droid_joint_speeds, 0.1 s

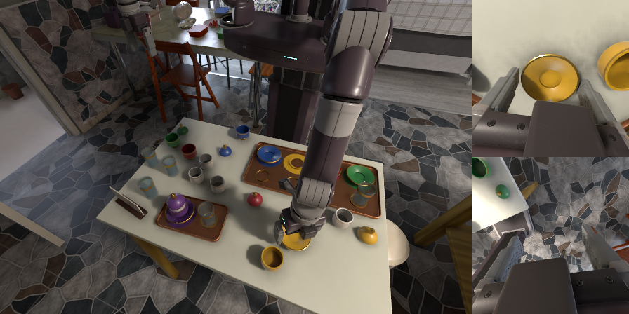R joints 53 15 29 102 0 35 -53, 278 -473 1099, 0 0 -100, 0 -100 0, 94. L joints 14 72 22 58 0 28 33, 506 296 831, -2 0 -100, 73 -68 -1, 94. Torso joints 857. Base. Camera 794 314 1433, -54 -40 -74, -56 83 -4

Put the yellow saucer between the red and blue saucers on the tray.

[0.00, 0.00, 0.00, 0.00, 0.00, 0.00, 0.00, 0.00, 0.00, 0.14, -0.04, -0.11, 0.00, 0.00, 0.00, 0.00, 0.000, 0.000, 0.000, 0.00]
